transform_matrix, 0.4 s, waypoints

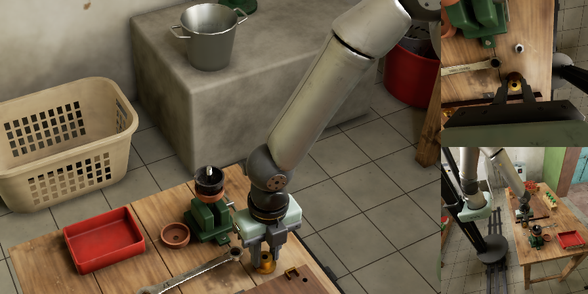R 382 -248 32, 0 0 -100, -100 5 0, 27. Camera 794 378 973, -34 -66 -67, -89 46 0
matrix: -0.048 -0.999 -0.001 0.382 -0.999 0.048 0.003 -0.248 -0.003 0.001 -1.000 0.032; gripper: 0.027

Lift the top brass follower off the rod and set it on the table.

matrix: -0.047 -0.999 -0.002 0.382 -0.999 0.047 0.003 -0.247 -0.003 0.002 -1.000 0.027; gripper: 0.021
